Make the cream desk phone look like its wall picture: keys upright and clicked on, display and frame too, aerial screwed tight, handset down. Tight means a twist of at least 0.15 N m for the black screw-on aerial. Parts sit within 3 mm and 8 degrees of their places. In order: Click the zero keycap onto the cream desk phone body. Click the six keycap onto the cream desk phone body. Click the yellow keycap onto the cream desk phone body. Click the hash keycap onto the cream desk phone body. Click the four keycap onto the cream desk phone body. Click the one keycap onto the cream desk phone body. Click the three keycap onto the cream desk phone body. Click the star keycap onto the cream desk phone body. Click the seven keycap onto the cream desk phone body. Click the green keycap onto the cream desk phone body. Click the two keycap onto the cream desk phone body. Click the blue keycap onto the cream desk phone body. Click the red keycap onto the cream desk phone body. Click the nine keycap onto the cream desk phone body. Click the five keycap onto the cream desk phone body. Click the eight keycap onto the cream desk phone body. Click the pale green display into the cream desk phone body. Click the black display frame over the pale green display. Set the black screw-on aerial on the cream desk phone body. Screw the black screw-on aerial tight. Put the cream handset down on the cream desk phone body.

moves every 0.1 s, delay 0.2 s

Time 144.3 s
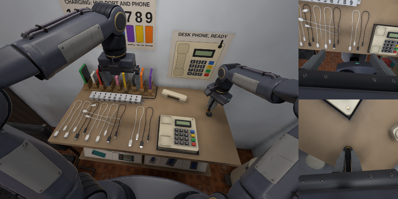C549 R581643359500600500441500581013e591556287 L473591345500600500599500488110e434537277

R468495483500452500500
R469500483500453500500
R472505485499460500500
R477507488499470500500
R486505493500483501500
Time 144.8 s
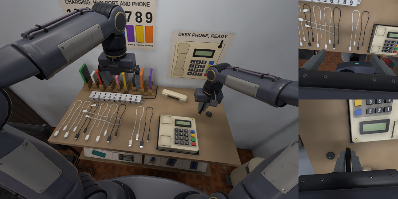C549 R565639351500600501400500505013e592553283 L473591345500600500599500488110e434537278

hold
R500499499500499500500
hold
hold
R500504499
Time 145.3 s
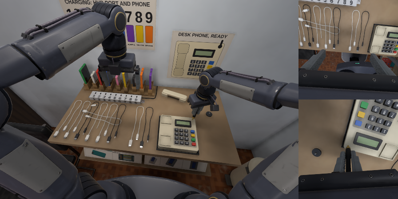C549 R558642348500600500403500476013e592554284 L473591345500600500599500488110e434537278

R500508498
R500509498
R500506499
R499505499
R499505499
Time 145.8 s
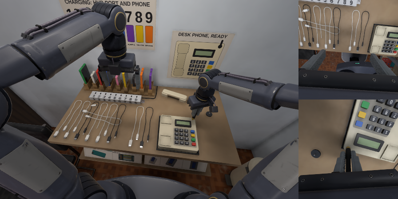C549 R558644348500600500403500476013e593555285 L473591345500600500599500488110e434537278

hold
hold
R499501499500524500500
R499501499500548500500
R499501499500558500500
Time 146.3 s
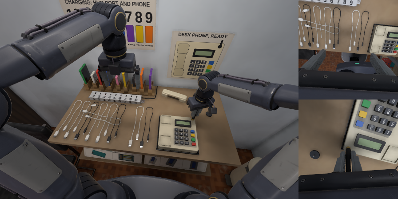C549 R558646348500600500403500477013e593555286 L473591345500600500599500488110e434537278

R499501499500559500500
R499501499500560500500
R499501499500559500500
R499501499500559500500
R500501499500560500500
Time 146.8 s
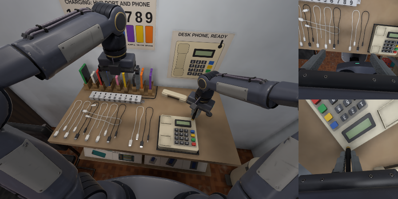C549 R558646348500600500427500568013e587551285 L473591345500600500599500488110e434537278

R500502499500560500500
R500502499500560500500
R500502499500559500500
R500502499500559500500
R500502499500560500500
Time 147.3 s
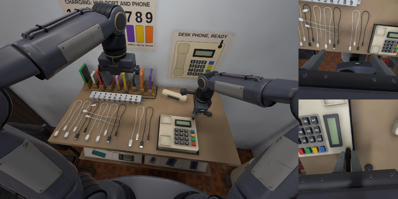C549 R558646349500600500526500597013e581548285 L473591345500600500599500488110e434537278

R500502499500559500500
R500502499500559500500
R500502499500559500500
R500502499500560500500
R500502498501560500500
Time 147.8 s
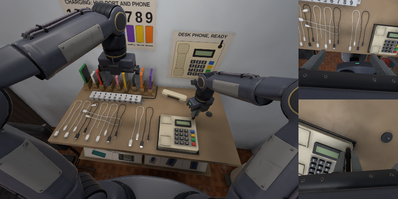C549 R558646349500600500597500523013e574546284 L473591345500600500599500488110e434537278

R500502498501560500500
R500502498500559500500
R500502498500559500500
R500502498500559500500
R500502498500560500500
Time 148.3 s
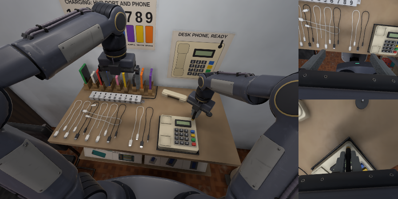C549 R559646349500600500566500425013e567543284 L473591345500600500599500488110e434537278

R500502498500559500500
R500502498500559500500
R499502498500559500500
R499502498500560500500e484500502
R499502498500559500500
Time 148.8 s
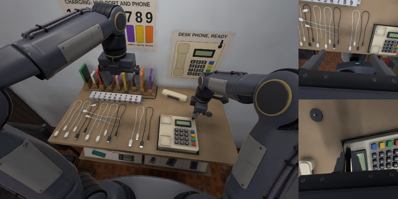C549 R559646349500600500465500406013e558542284 L473591345500600500599500488110e434537278

R499502498500559500500
R499503498500555500500e465503505
R499502498500535500500
hold
hold
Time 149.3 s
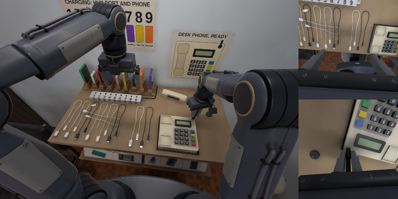C549 R558646348500600500401500486013e547543285 L473591345500600500599500488110e434537278

hold
R500502498500501500510
hold
hold
hold
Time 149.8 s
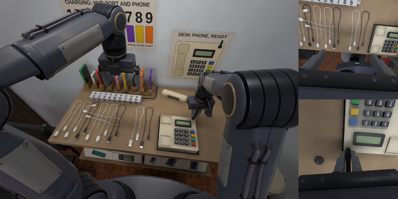C549 R558646348500600500400500498013e544543285 L473591345500600500599500488110e434537278

hold
hold
R500499500501496500500
R500498500501476500500
R500498500500454500500
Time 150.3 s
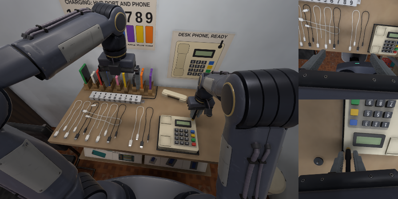C549 R558647348500600500400500497023e544543286 L473591345500600500599500488110e434537278

R500498500500444500500
R500499500500442500500
R500499499500442500500
R500499499500443500500
R500499499500442500500
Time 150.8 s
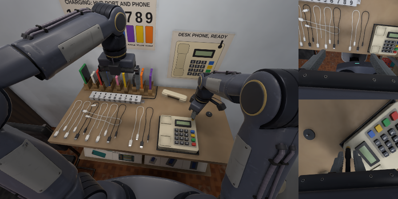C549 R558647349500600500439500421023e552542285 L473591345500600500599500488110e434537278

R500500499500441500500
R500500499500442500500
R500499499500442500500
R500499499500442500500
R500499499500441500500
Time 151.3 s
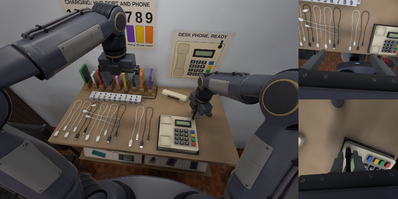C549 R558647348500600500540500409023e562543284 L473591345500600500599500488110e434537278

R500499499500443500500
R500500499500441500500
R500500499500442500500
R500499499500442500500
R500499499500442500500
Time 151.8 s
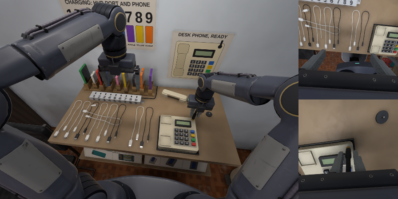C549 R558647349500600500600500494023e570544284 L473591345500600500599500488110e434537278

R500500499500441500500
R500500499500442499500
R499499499500442500500
R499499499500442500500
R500500499500442500500
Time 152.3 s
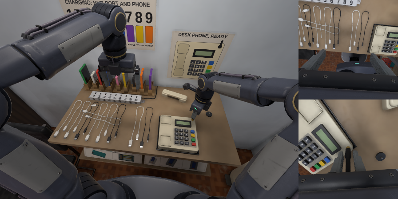C549 R558647348500600500552500585023e577547284 L473591345500600500599500488110e434537278

R500500499500441500500
R500499499501442500500
R500499499501442500500
R500499499500441500500
R500500499500441500500
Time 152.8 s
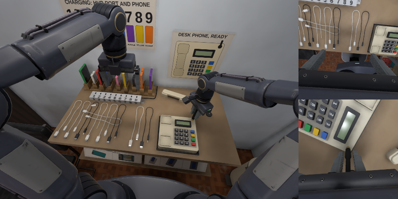C549 R558647348500600500450500587023e584550285 L473591345500600500599500488110e434537278

R500500499500442500500
R500500499500443500500
R500499500500446500477
R499499499501466500500
R499499499500487500500
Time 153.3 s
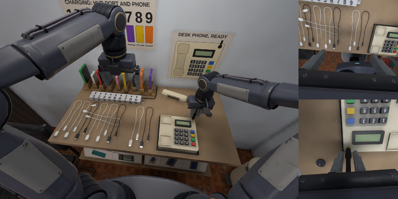C549 R558647349500600500400500497023e590553285 L473591345500600500599500488110e434537278

hold
hold
hold
R500500499501504500500
R500501499501524500500
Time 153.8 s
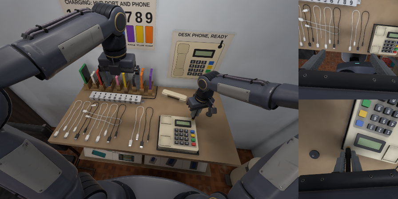C549 R558647349500600500403500476013e591555286 L473591345500600500599500488110e434537278

R500501499500546500500
R500502499500556500500
R500502499500559500500
R499502499500559500500
R499502499500560500500
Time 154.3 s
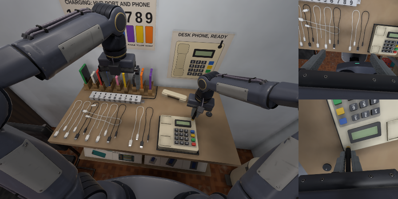C549 R558647349500600500409500541014e588552285 L473591345500600500599500488110e434537278

R499502499500559500500
R499502499500558501500
R499502499500559501500
R499502499500560500500
R499502499500560500500
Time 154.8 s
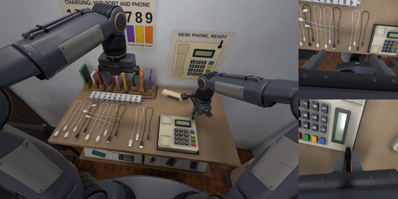C549 R558647349500600500493500600014e582549285 L473591345500600500599500488110e434537278

R499502499501559501500
R499502499501559500500
R499502500500558500500
R499502500500559501500
R499502499501559500500
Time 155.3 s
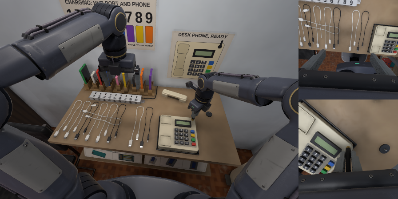C549 R558647349500600500585500552014e575546284 L473591345500600500599500488110e434537278

R499502500500559500500
R500502500500559501500
R500502499501559500500
R500502499501558500500
R500502500500559500500
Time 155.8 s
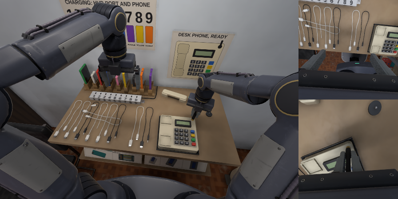C549 R558647349500600500586500449014e568544285 L473591345500600500599500488110e434537278

R500502499500560500500
R500502499501560500500
R500502499500559500500
R500502499500558500500
R500502499500560500500
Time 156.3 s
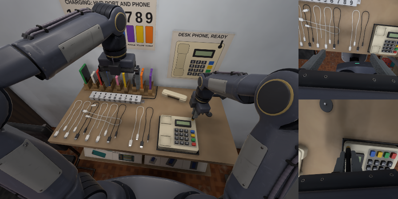C549 R558647349500600500496500400014e560543284 L473591345500600500599500488110e434537278

R500502499500559500500
R500503499500559500500
R500503499500559500500
R500503499500556500500e471505504
R500502499500535500500
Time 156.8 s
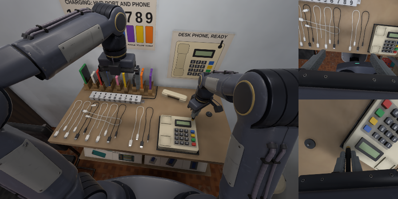C549 R558647349500600500410500457014e550543285 L473591345500600500599500488110e434537278

hold
hold
hold
R500502498500501500510
hold
R500502499500500500500
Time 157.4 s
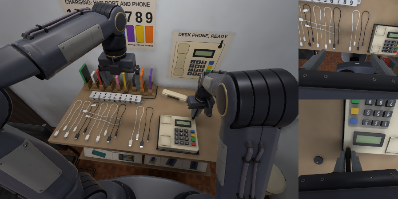C549 R558646349500600500400500497014e542544286 L473591345500600500599500488110e434537278

hold
hold
hold
R500499498501487500500
R500498499501464500500
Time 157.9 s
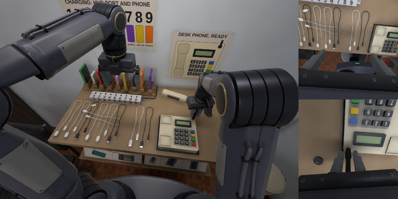C549 R558647349500600500400500497024e542544286 L473591345500600500599500488110e434537278

R500498499500448500500
R500498500500443500500
R500499499500441500500
R500499499500441500500
R500500499500442500500
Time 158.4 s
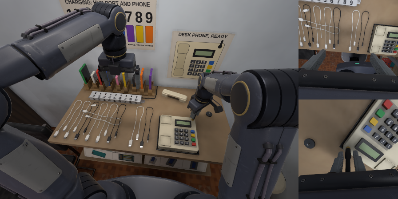C549 R558647349500600500423500437024e549542285 L473591345500600500599500488110e434537278

R500500499500442500500
R500499499500442500500
R500499499500442500500
R500499499500441500500
R500499499500441500500
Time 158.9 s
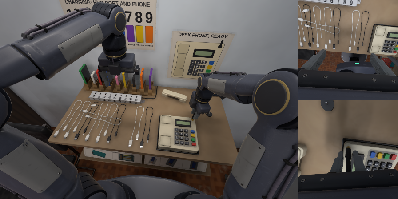C549 R558647349500600500520500402024e560543284 L473591345500600500599500488110e434537278

R500500499500442500500
R500500499500441500500
R500499499500443500500
R500499499500443500500
R500499499500441500500
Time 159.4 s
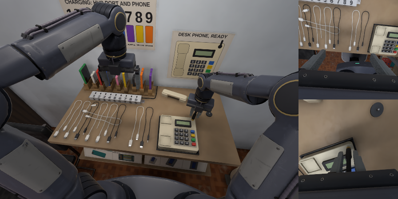C549 R558647349500600500596500473024e569544284 L473591345500600500599500488110e434537278

R500500499500441500500
R500500499500443500500
R500500499500441500500
R500499499500442500500
R500499499500442500500
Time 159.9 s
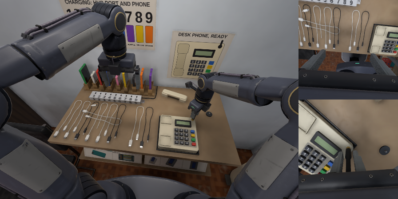C549 R558647349500600500570500572024e576546284 L473591345500600500599500488110e434537278

R500499499501442500500
R500500499501442500500
R500500499500442499500
R499499499500442499500
R499499500500442500500
